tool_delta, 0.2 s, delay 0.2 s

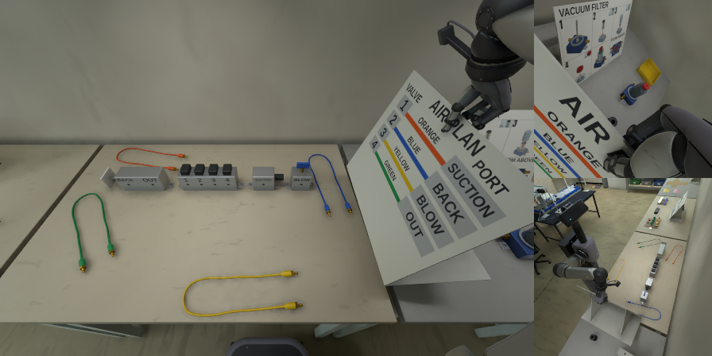R 371 253 355, -24 97 0, 97 24 -3, 0, tips 12 31 104, 18 41 105, 2 41 103, -9 37 47. Base. Head 0 49. Camera 1492, 0 75 66, 100 0 0

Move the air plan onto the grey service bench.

R502521526500500501500t503520491i498488495m502492495r500500500 B500500500 E500500
